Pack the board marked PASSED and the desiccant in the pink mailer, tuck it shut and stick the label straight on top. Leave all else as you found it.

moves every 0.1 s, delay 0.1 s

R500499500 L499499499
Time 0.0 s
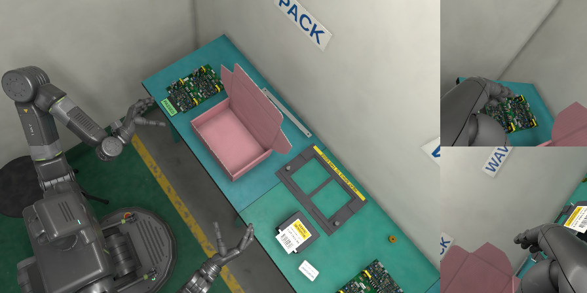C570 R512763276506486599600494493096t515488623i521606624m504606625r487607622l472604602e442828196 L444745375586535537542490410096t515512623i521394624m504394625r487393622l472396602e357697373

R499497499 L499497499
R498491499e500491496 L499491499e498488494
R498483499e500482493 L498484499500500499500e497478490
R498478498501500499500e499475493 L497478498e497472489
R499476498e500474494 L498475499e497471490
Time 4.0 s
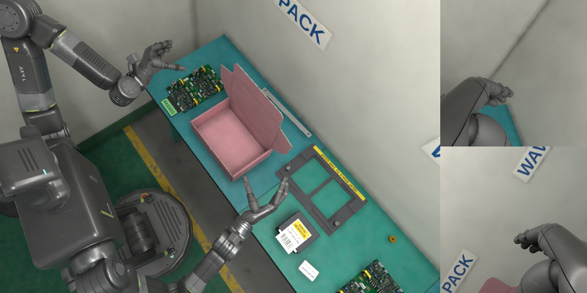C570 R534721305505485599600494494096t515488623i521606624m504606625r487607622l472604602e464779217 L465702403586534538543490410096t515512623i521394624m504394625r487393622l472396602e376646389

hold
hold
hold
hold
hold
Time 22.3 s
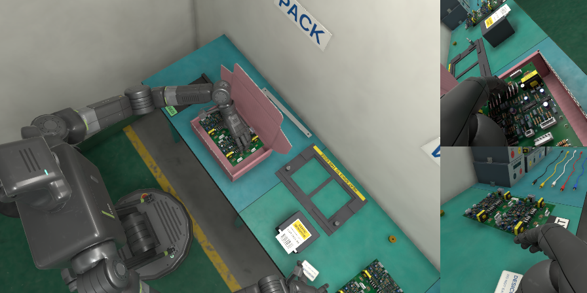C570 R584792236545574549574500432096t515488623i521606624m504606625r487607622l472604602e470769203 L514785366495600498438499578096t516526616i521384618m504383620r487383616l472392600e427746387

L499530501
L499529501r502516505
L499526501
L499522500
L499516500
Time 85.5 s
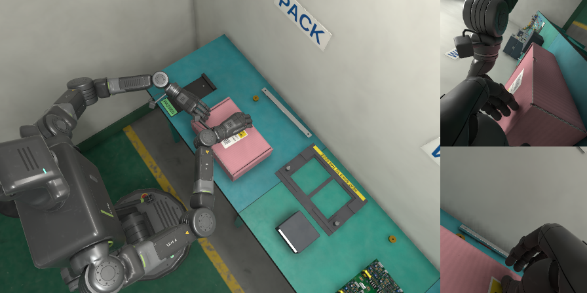C570 R524787383544584532568445549012t516535623i521563626m504563625r488564621l472565609e483755277 L481792394559580489448548571047t515484624i521421625m504422625r488421622l473420610e368758402

R482503488t499493502
R482503487t499491502
R482503487t499490502
R483503487t499489503
R483503488t499488503e499506491
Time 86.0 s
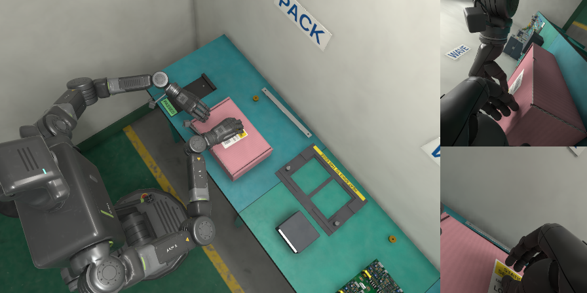C570 R515787377545584532568445549013t515535623i521563626m504563625r488564621l472565609e482760271 L481792394559580489449548571047t515484624i521422626m504422625r488421622l473420610e368758402

R482504488t499488503e500506491
R482504487t499487502e498507491 Li500509499
R482505487t499487502
R484503488t499485502
R490495489 L500504500i501508498
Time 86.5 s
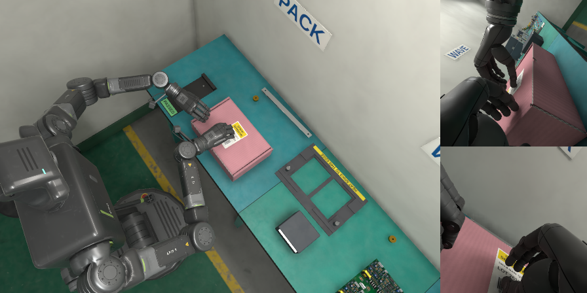C570 R506787372545583532568445548014t515534624i521563626m504563625r488564621l472565609e482763266 L481792394559580489449548571047t515484624i521422626m504422625r488421622l473420610e368758402

R499486492t499485502
R520486501
R539491510t500504500e511485506
R548497514t501509499e511482510
R548499515t501510499e508483512
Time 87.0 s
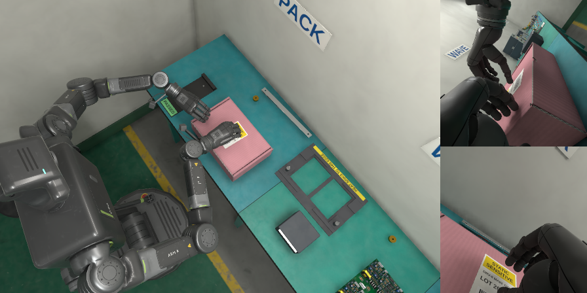C570 R515782372544584531568446549026t514522626i521563626m504563625r488564621l472565609e485760265 L481793394559580489448548571047t515484624i521422625m504422625r488421622l473420610e369758402

R538503512e504488512
R524507508t500503499 Li501509500
R511511503
R501512499
R492508494 Li500509499
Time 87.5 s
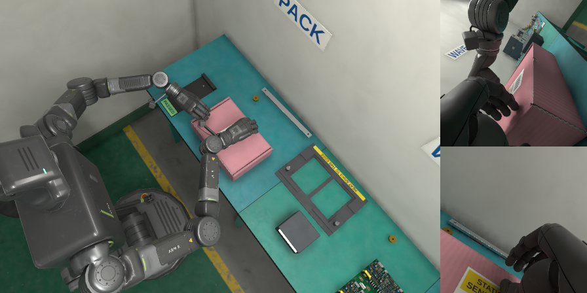C570 R530786377544584532568446549016t515532624i521563626m504563625r488564621l472565609e487755270 L481792394559580489448548571047t515484624i521422626m504422625r488421622l473420610e368758402

R486505489 Li500509499
R483503487t500494502
R483503487t500492502
R483503488t500491503
R482503488t499490503e500506490
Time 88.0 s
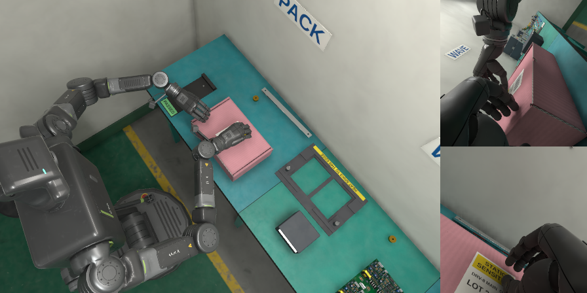C570 R522787372544584532568445549012t515536623i521563626m504563625r488564621l472565609e485759266 L481792394559580489449548571047t515484624i521422625m504422625r488421622l473420610e368758402

R482503487t499488503e500505490
R482503487t499487502
R483504487t499487502
R483504487t499486502
R482504487t499486502
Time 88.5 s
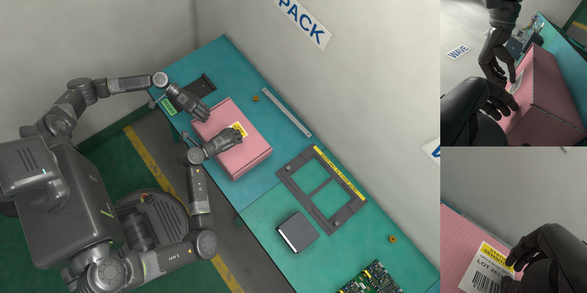C570 R513787367545583532568445549014t515534624i521563626m504563625r488564621l472565609e485762260 L481792394559580489449548571047t515484624i521422625m504422625r488421622l473420610e368758402

R483505488t499485502
R489505492
Rt499485503
R499504498t499484503
hold
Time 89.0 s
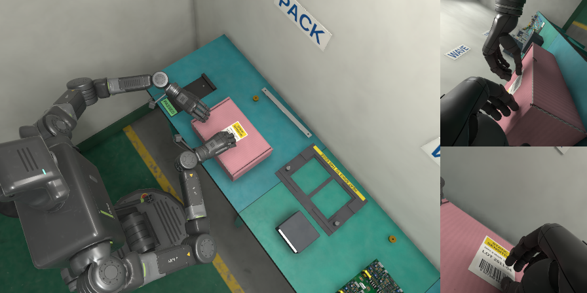C570 R508787363545583532568445548015t515533624i521563626m504563625r488564621l472565609e483765257 L481792394559580489448548571047t515484624i521422625m504422625r488421622l473420610e368758402

R500502498t500480502i500503500m500503500r500503500l500503500 L500501500
R499490498t500474501i500508500m500509500r500509500l500509500e505494501 L499487500e497489508
R500477496t500467499i500513500m500514500r500512500l500513500e509490501 L497471500i501508499
R501471489500499499500t500475498i500512500m500512500r500512500l501510500e511491493 L489461501i500499500
R503472480501498498500t500501499l501507500e511493483 L478463501i500493501
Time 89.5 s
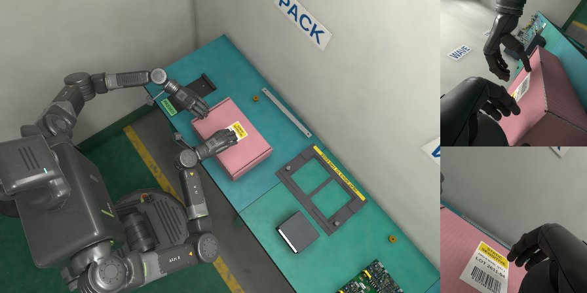C570 R508780363544584532568445549053t515505625i521573626m504574625r488574621l472576609e486763257 L480785394558581489448547571043t515484624i522430625m504422625r488421622l473420610e367754405

R506480467502497497500t500512500l500503500e512495467 L466466502i499493501
R509486458504497497500t500513501e511495454 L458469503
R511491453504496497500t500507500e509494447 L455471503i500498500
R511491453503496496500e506492444 L458473503
R511492453503496496500e502489444 L474483501
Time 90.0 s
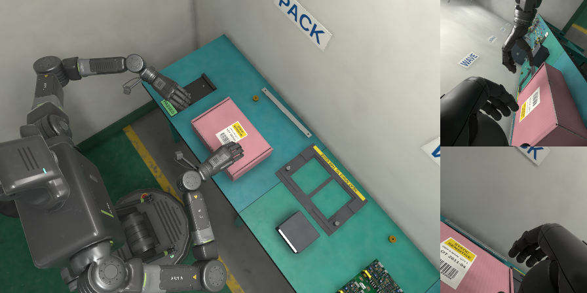C570 R512772343547580539562439550049t515514625i521578626m504578625r487579621l472581609e491759237 L460768397558581490448546571047t515484624i521422626m504422625r488421622l473420610e348737410

R511491453504496496500e499485443
R512492452503496497500
R512492454503496497500
R511492454504496496500
R510492456503496496500
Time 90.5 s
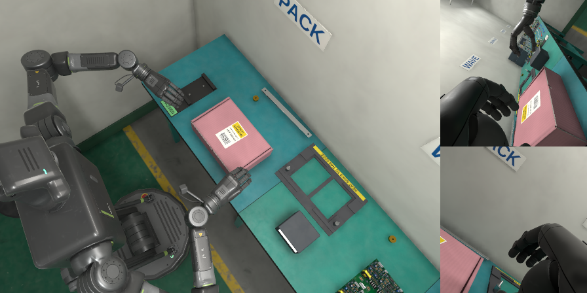C570 R518767318549573547553432551048t515515624i521578626m504578625r487579621l472581609e489751206 L456765397558581490448547571047t515484624i521422626m504422625r488421622l473420610e342729410

R506495472502497498500e491479469
R502498491
hold
hold
hold
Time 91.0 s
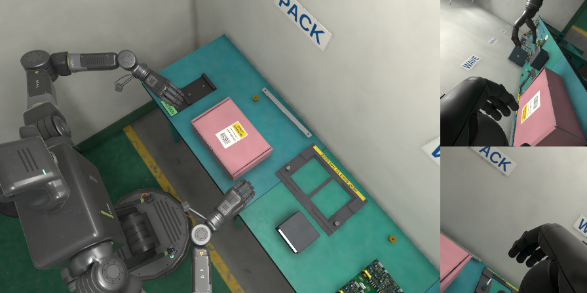C570 R519765308549571551549429551048t515515624i521578626m504578625r487579621l472581609e485743192 L455765397558581490448547572047t515484624i521422626m504422625r488421622l473420610e342729410

hold
L499498499
hold
hold
hold
hold
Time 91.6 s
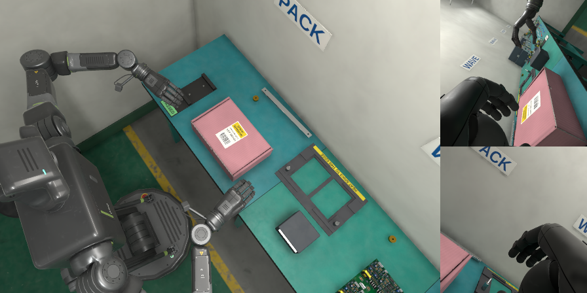C570 R519765308549571551549429551048t515515624i521578626m504578625r487579621l472581609e485743192 L455765397558581490448547572047t515484624i521422626m504422625r488421622l473420610e342728410

hold
hold
hold
hold
hold
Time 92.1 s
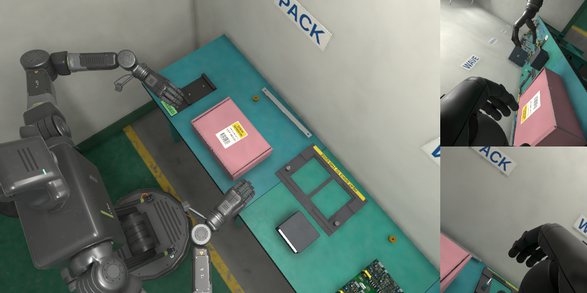C570 R519765308549571551549429551048t515515624i521578626m504578625r487579621l472581609e485743192 L455765397558581490448547572047t515484624i521422626m504422625r488421622l473420610e342728410

hold
